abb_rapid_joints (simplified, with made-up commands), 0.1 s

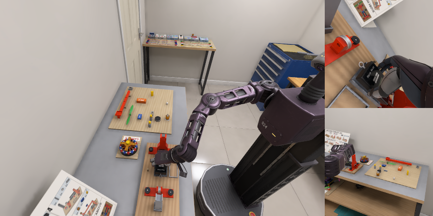R joints 85 2 -106 58 53 -76 77, 634 -8 914, -5 -23 -97, 97 -25 1, 51, tips 12 6 105, 20 69 105, 5 69 105, -8 36 47, -18 35 43. Torso joints 683. Base. Camera 727 347 1614, -17 -73 -66, -98 19 4
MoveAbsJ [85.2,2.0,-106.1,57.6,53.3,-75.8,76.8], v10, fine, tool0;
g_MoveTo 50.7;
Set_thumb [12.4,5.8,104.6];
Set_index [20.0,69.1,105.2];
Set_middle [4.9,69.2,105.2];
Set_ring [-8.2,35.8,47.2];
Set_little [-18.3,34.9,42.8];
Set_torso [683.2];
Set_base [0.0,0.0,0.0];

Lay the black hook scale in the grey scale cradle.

MoveAbsJ [87.4,4.4,-109.7,61.8,55.6,-74.6,79.1], v200, fine, tool0;
g_MoveTo 35.8;
Set_thumb [13.9,27.3,101.8];
Set_index [19.2,59.0,104.2];
Set_middle [5.2,58.0,102.4];
Set_ring [-8.3,35.5,47.4];
Set_little [-17.9,34.5,43.1];
Set_base [-0.1,0.0,0.0];
